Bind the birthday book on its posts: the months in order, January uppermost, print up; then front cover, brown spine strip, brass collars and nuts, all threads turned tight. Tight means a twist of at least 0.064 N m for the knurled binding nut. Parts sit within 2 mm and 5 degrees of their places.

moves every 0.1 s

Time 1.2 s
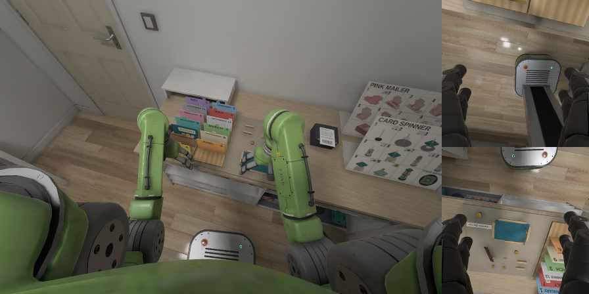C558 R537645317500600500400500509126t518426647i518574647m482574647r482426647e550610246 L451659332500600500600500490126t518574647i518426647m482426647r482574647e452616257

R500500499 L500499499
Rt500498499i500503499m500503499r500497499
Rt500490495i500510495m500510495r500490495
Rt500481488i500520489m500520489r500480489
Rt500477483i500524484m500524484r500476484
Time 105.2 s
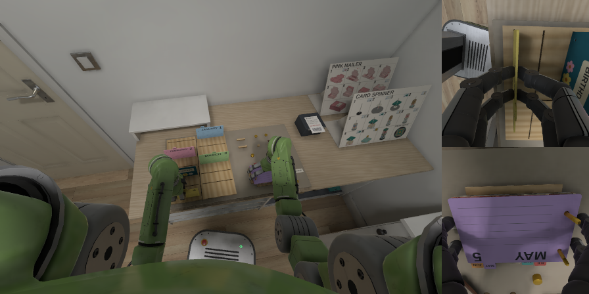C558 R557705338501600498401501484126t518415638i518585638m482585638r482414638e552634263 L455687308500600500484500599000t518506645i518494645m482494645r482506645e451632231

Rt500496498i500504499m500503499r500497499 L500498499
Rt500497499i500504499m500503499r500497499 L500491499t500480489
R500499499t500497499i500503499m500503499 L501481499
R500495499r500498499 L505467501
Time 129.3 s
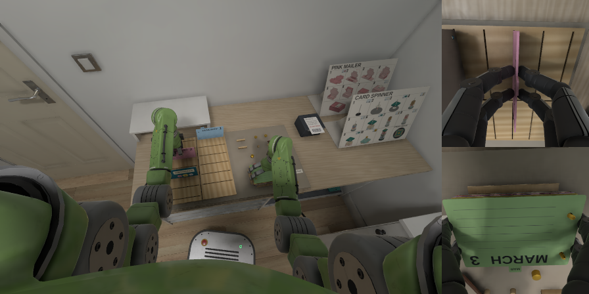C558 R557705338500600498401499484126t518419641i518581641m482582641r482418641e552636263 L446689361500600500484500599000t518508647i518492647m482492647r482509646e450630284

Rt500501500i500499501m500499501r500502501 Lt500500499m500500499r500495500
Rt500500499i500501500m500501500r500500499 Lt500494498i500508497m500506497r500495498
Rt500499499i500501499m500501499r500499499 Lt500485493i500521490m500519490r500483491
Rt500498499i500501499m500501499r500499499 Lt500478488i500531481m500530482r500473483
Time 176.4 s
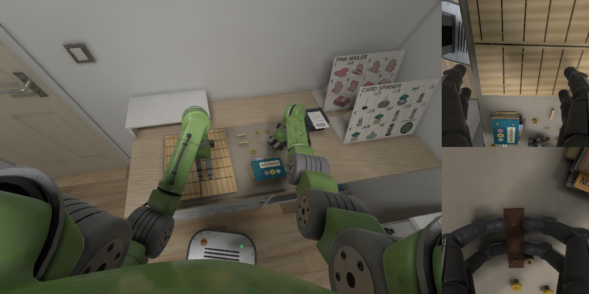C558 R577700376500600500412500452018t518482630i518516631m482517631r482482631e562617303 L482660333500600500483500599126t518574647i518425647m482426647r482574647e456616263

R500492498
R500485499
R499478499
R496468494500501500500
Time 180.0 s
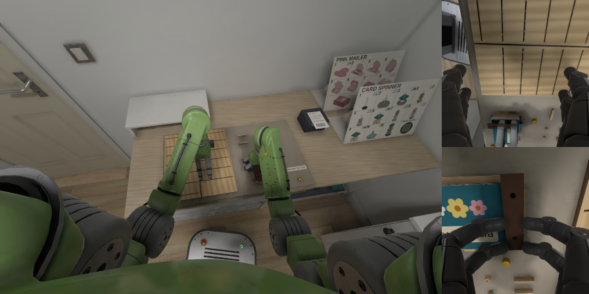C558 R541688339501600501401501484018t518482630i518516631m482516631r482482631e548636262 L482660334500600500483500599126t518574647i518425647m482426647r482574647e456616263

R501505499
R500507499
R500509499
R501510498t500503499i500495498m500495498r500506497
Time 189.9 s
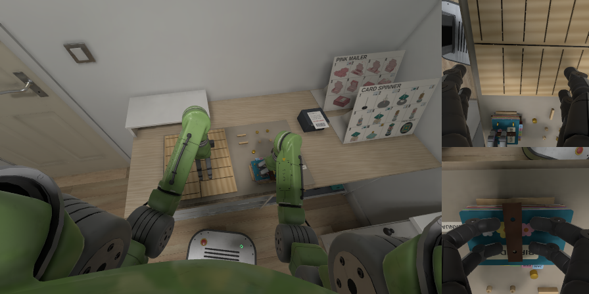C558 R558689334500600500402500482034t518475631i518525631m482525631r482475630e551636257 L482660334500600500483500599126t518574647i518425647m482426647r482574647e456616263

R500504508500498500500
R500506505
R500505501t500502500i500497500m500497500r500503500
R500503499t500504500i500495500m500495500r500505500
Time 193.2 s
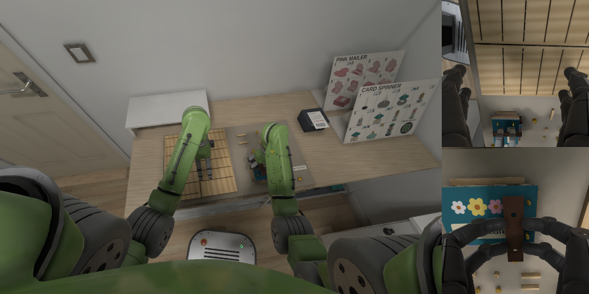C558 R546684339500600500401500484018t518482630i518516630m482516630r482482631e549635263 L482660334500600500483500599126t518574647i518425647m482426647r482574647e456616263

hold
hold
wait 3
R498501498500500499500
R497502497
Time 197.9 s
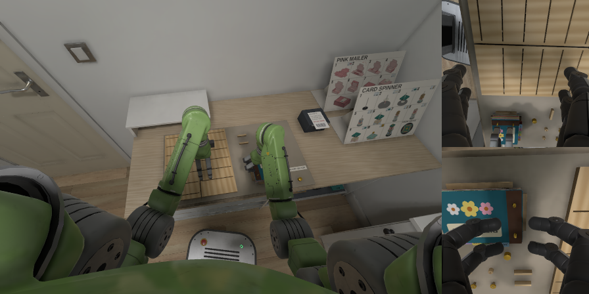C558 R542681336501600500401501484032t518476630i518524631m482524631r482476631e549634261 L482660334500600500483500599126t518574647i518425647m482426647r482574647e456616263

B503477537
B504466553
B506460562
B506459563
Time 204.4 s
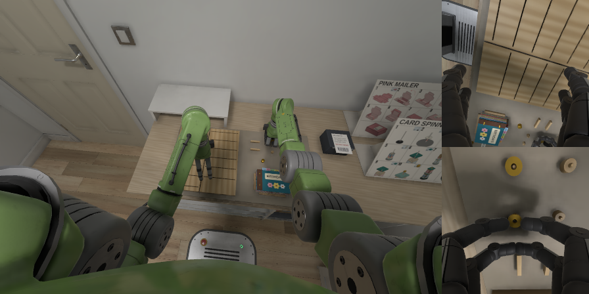C558 R564694380500600500490500400012t518486630i518514630m482506629r482494630e556614304 L482660333500600500483500599126t518574647i518425647m482426647r482574647e456616262

R495473486500511500500
R490473472500522500500
R485482457500533500500
R481492448500541500500
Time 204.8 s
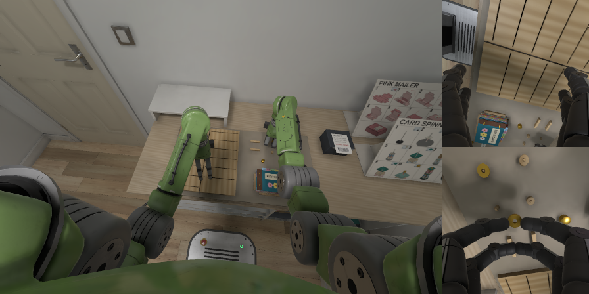C558 R560684370500600501463501407012t518486630i518514630m482506629r482494630e554622292 L482660333500600500483500599126t518574647i518425647m482426647r482574647e456616262

R480499444499544500500
R480500444499545501500
R480501445499546501500
R480502445499546501500
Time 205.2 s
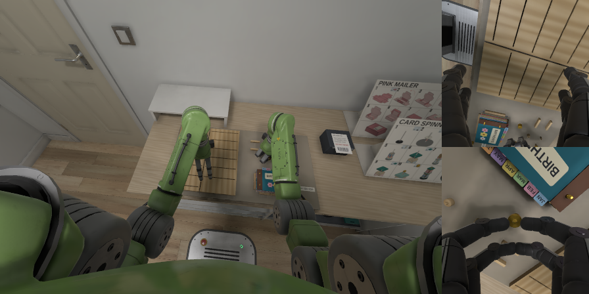C558 R552684348500600502416501446012t518486631i518514630m482506629r482494630e551632271 L482660333500600500483500599126t518574647i518425647m482426647r482574647e456616263

R481503445499545500500
R481504447499542501500
R485506459499533501500
R491506472499523501500
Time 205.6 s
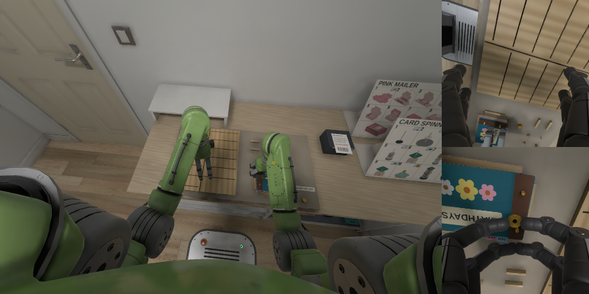C558 R545685328500600501400500500012t518486631i518514630m482506629r482494630e550637252 L482660334500600500483500599126t518574647i518425647m482426647r482574647e456616263

R496504486499512500500
hold
R499500499499500500500
hold
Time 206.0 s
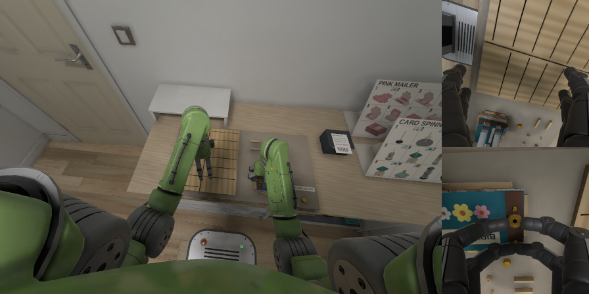C558 R544686325500600500401500510012t518486631i518514630m482506629r482494630e550637249 L482660334500600500483500599126t518574647i518425647m482426647r482574647e456616263

hold
hold
hold
hold
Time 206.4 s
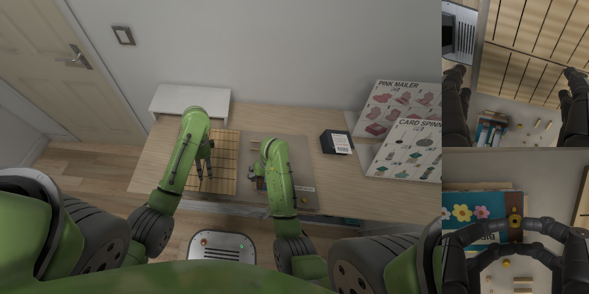C558 R544686325500600500401500510012t518486631i518514630m482506629r482494630e550637249 L482660334500600500483500599126t518574647i518425647m482426647r482574647e456616263

hold
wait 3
R500500496500500499500
R500502493500500498500
R499503493
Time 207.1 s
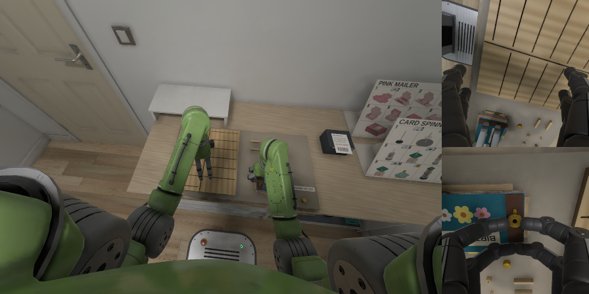C558 R544687324502600500401502510012t518486631i518514630m482506629r482494630e550638248 L482660334500600500483500599126t518574647i518425647m482426647r482574647e456616263

R499504494500500499500
R500504496
R500506498
R500507499
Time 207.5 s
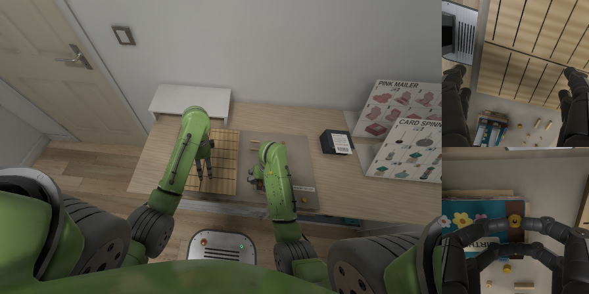C558 R544689322502600500401502510012t518486631i518514630m482506629r482494630e550638247 L482660334500600500483500599126t518574647i518425647m482426647r482574647e456616263

R500507499t500503499i500494497m500496498r500504498
Rt500501499i500498499m500499499r500501499
Rt500499500i500501500m500501500r500499500
Ri500502500m500501500r500499500
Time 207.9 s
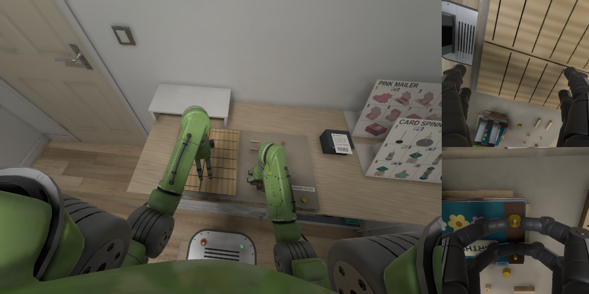C558 R544691322502600500401503510012t518486631i518514630m482507630r482493630e550638246 L482660334500600500483500599126t518574647i518425647m482426647r482574647e456616263

Rt500498500i500503500m500502500r500498500
Rt500494500i500507500m500510500r500489500
Rt500493500i500508500m500513500r500487500
Rt500496500i500505501m500511501
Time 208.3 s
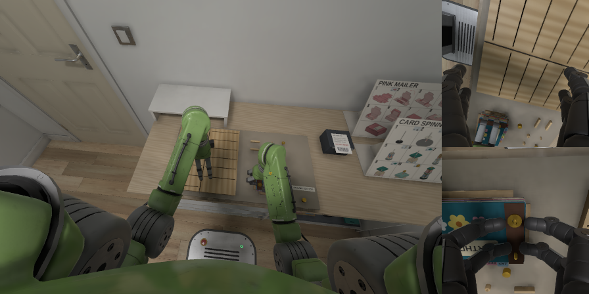C558 R544691322502600500401502510024t518480631i518520630m482515630r482485630e550638246 L482660334500600500483500599126t518574647i518425647m482426647r482574647e456616263

Ri500501501
Ri500499500r500498501
hold
hold
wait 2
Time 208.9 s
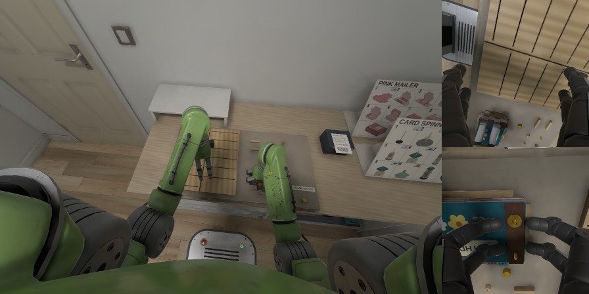C558 R544691322502600500401502510026t518479631i518521631m482521631r482479631e550638246 L482660334500600500483500599126t518574647i518425647m482426647r482574647e456616263

R500491500t500499500i500501500m500501500r500499500
R502483502500498501500
R510482515500486502500m500501500
R519487530500472502500
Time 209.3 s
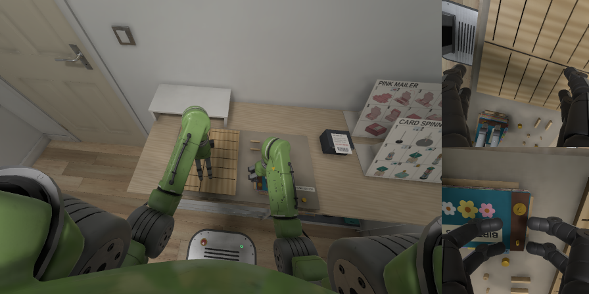C558 R547685327501600500400501497028t518478631i518522631m482522631r482479631e550637249 L482660334500600500483500599126t518574647i518425647m482426647r482574647e456616263

R526492542500463501500
R529496545500459500500
R530499546500458499500
R529499546501458499500
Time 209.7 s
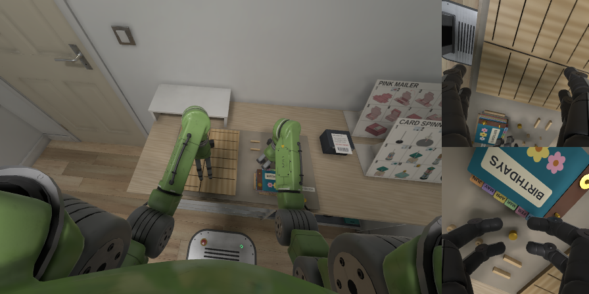C558 R558684345500600499417499444028t518478631i518522631m482522631r482478631e552633267 L482660333500600500483500599126t518574647i518425647m482426647r482574647e456616263

R529498545501458500500
R529498545501457500500
R529499546501457499500
R529500546501458499500
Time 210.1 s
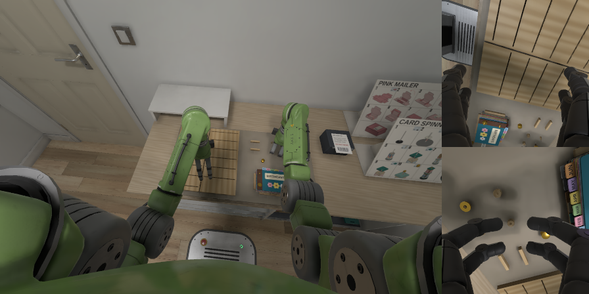C558 R570684364500600499463499407028t518478631i518522631m482522631r482478631e557625286 L482660333500600500483500599126t518574647i518425647m482426647r482574647e456616263

R527507543501461500500
R523514537501465500500
R516518524502476500500
R508516513502487499500
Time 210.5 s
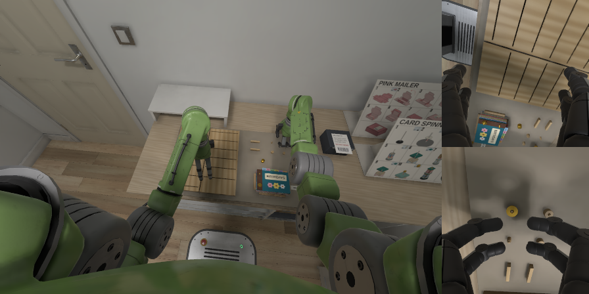C558 R578690377499600499505499400028t518478631i518522631m482522631r482478631e563614302 L482660333500600500483500599126t518574647i518425647m482426647r482574647e456616262

R502511504
hold
hold
hold
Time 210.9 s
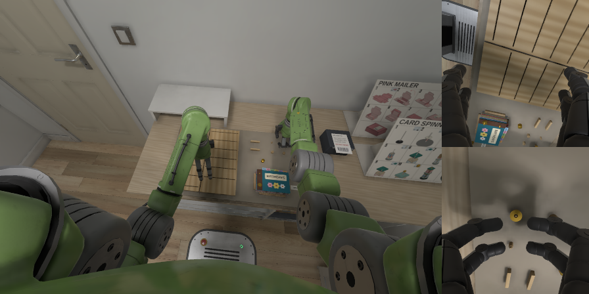C558 R579692378500600500507500400028t518478631i518522631m482522631r482478631e563613304 L482660333500600500483500599126t518574647i518425647m482426647r482574647e456616262

R499503498
R499507498
R499510497
R500510498
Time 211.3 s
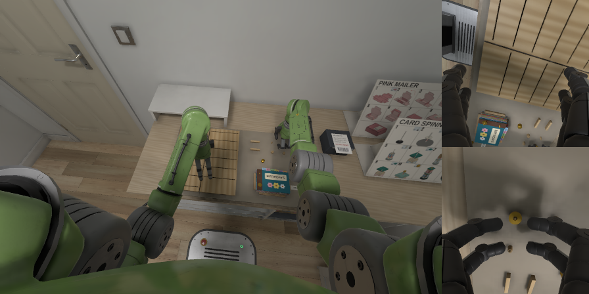C558 R579695377500600500507500400028t518478631i518522631m482522631r482478631e563614304 L482660333500600500483500599126t518574647i518425647m482426647r482574647e456616262

R500509498501499501500
R500506499t500503500i500497500m500497500r500503500
Rt500506500i500495500m500495500r500505500
Ri500495500m500495500r500505500
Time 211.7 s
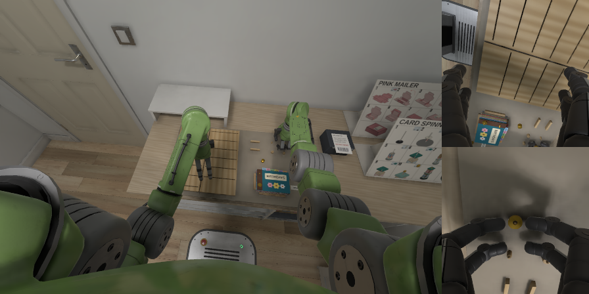C558 R579697377499600501508501400021t518482631i518519631m482519631r482482631e563614304 L482660333500600500483500599126t518574647i518425647m482426647r482574647e456616262

Ri500495500m500495500r500505500
Rt500502500i500495500m500495500r500505500
Rt500502500i500495500m500495500r500505500
Rt500503500i500495500m500495500r500506500
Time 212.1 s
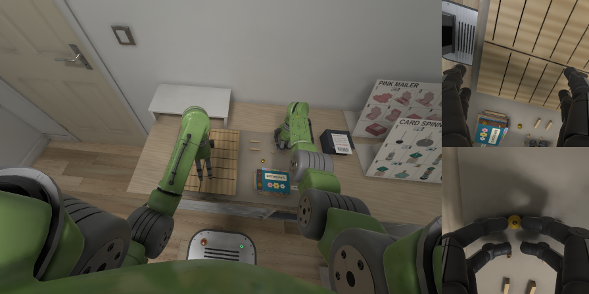C558 R579697377499600501507501400013t518485631i518514631m482513631r482487631e563614304 L482660333500600500483500599126t518574647i518425647m482426647r482574647e456616262

Rt500499500i500500499m500495500r500506500
Rm500495500r500506500
Rm500495500r500506500
Rt500501499r500502499
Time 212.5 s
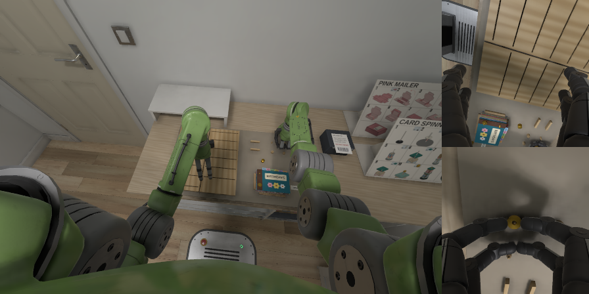C558 R579697377499600501507501400014t518484631i518514630m482508631r482494631e563614304 L482660333500600500483500599126t518574647i518425647m482426647r482574647e456616262

Rt500504499i500496499m500497498r500503498
Rt500506497i500492497m500494495r500506495
Rt500505499i500494498m500495497r500505497
Rt500504499i500494498r500505497
